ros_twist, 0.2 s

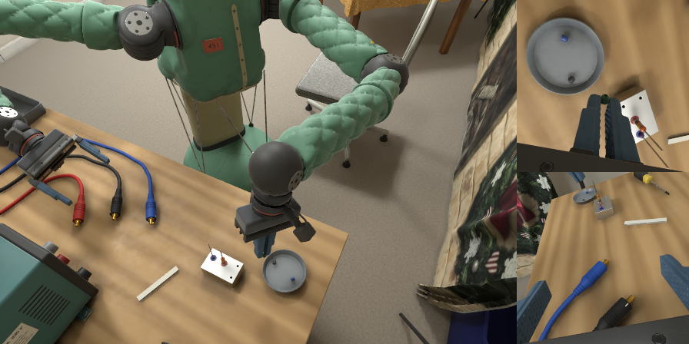R 533 -514 130, 73 54 -42, 57 -82 -8, 110. L 855 -238 91, 14 -22 -97, -2 -98 22, 7. Camera 1109 -354 704, -56 26 -79, 46 89 -4

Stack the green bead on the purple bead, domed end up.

right_twist: {linear: {x: 0.000, y: 0.000, z: 0.000}, angular: {x: 0.00, y: 0.00, z: 0.00}}
right_gripper: {position: 0.110}
left_twist: {linear: {x: -0.038, y: -0.040, z: 0.034}, angular: {x: -0.19, y: -0.56, z: -0.37}}
left_gripper: {position: 0.004}
